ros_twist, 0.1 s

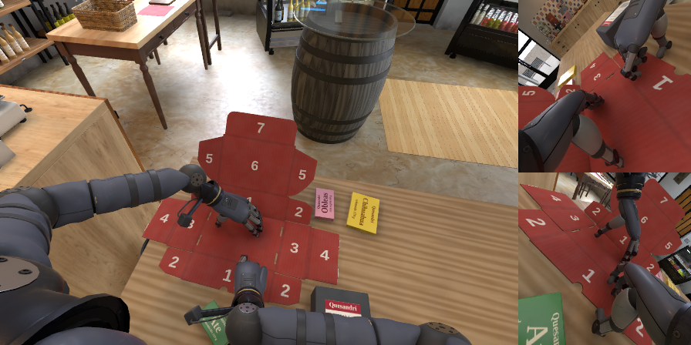R 296 129 800, 10 3 -99, 94 34 10, 33, tips 16 13 108, 16 78 107, 6 44 74, -10 40 66, -21 40 59. L 432 206 814, 3 -3 -100, -11 99 -4, 96, tips 14 15 122, 21 -106 124, 5 -106 124, -13 -107 122, -28 -104 102. Base. Head 20 50. Camera 115 25 1494, 61 22 -76, 34 -94 0

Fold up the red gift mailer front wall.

right_twist: {linear: {x: 0.016, y: 0.000, z: 0.008}, angular: {x: -0.01, y: 0.03, z: 0.04}}
right_gripper: {position: 0.031}
right_thumb: {thumb_x: 0.000, thumb_y: 0.000, thumb_z: 0.000}
right_index: {index_x: 0.000, index_y: 0.000, index_z: 0.000}
right_middle: {middle_x: 0.000, middle_y: 0.000, middle_z: 0.000}
right_ring: {ring_x: 0.000, ring_y: 0.000, ring_z: 0.000}
right_little: {little_x: 0.000, little_y: 0.000, little_z: 0.000}
left_twist: {linear: {x: 0.000, y: 0.000, z: 0.000}, angular: {x: 0.00, y: 0.00, z: 0.00}}
left_gripper: {position: 0.091}
left_thumb: {thumb_x: 0.000, thumb_y: 0.000, thumb_z: 0.000}
left_index: {index_x: 0.000, index_y: 0.000, index_z: 0.000}
left_middle: {middle_x: 0.000, middle_y: 0.000, middle_z: 0.000}
left_ring: {ring_x: 0.000, ring_y: 0.000, ring_z: 0.000}
left_little: {little_x: 0.000, little_y: 0.000, little_z: 0.000}
cmd_vel: {linear: {x: 0.000, y: 0.000}, angular: {z: 0.00}}
head: {pan: 0.00, tilt: 0.00}
